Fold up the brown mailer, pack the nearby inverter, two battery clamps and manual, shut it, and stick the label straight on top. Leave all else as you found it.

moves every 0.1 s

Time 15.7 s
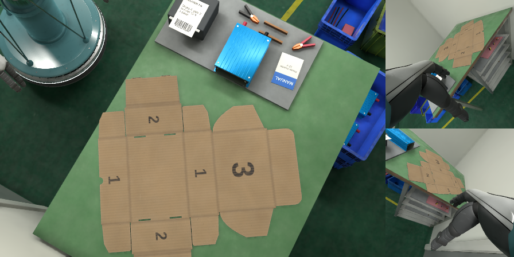C578 R378800352500600500570500429096t515488623i521606624m504606625e298788367 L432800413500600500429500571096t515512623i521394624m504394625e463759486

hold
B503501498
B511503493
B522505485
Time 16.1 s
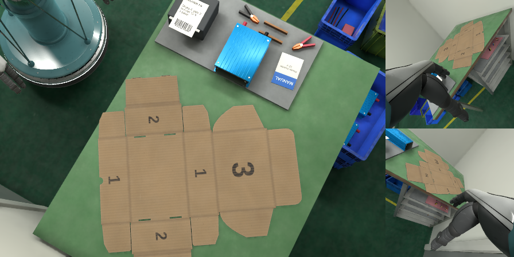C578 R379800350500600500569500428096t515488623i521606624m504606625e299788366 L434799411500600500431500572096t515512623i521394624m504394625e464759484

B533508478
B542510472
B549512466
B555513462
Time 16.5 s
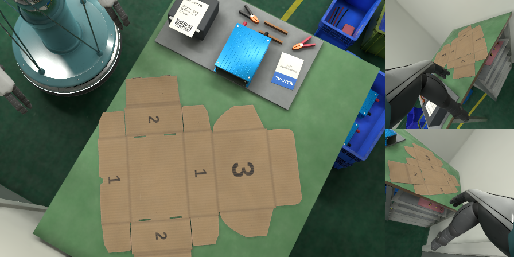C578 R385800336500600500562500422096t515488623i521606624m504606625e306788361 L445800391500600500438500578096t515512623i521394624m504394625e481759464

B560514460
B562514458
B562514458
B561514459
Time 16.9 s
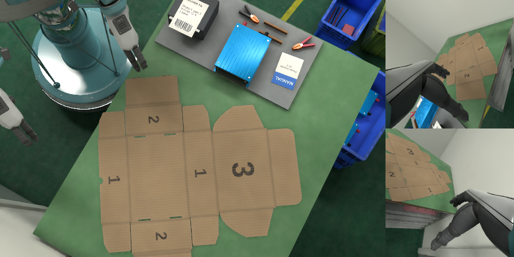C578 R392800315500600500552500414096t515488623i521606624m504606625e316788351 L459800363500600500448500586096t515512623i521394624m504394625e503759431

B557513461
B551512465
B544511470
B536509475
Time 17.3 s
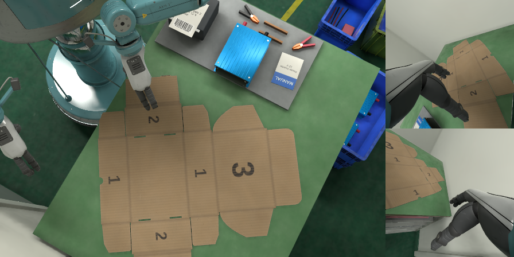C578 R395800298500600500542500409096t515488623i521606624m504606625e324788341 L467800339500600500457500591096t515512623i521394624m504394625e519759400

B526506482
B516504489
hold
hold
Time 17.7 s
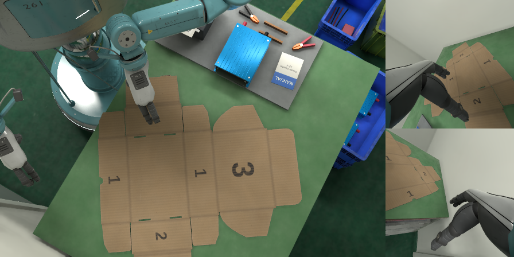C578 R396800294500600500540500408096t515488623i521606624m504606625e326788337 L468800332500600500460500592096t515512623i521394624m504394625e523759389

hold
hold
hold
hold
